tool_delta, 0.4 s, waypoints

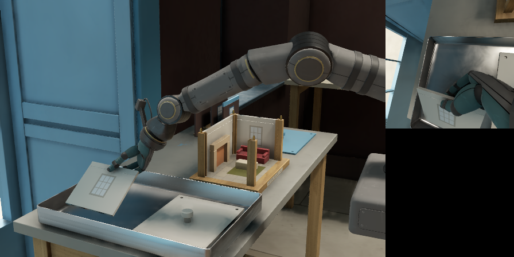R -190 435 1135, -91 38 -20, 25 84 48, 1, tips 12 32 104, 16 45 105, 4 46 105. Base. Camera 538, 0 28 96, 100 0 0

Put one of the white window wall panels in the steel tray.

R487546514501500501499t502516494i501490496m500495498 B500500500
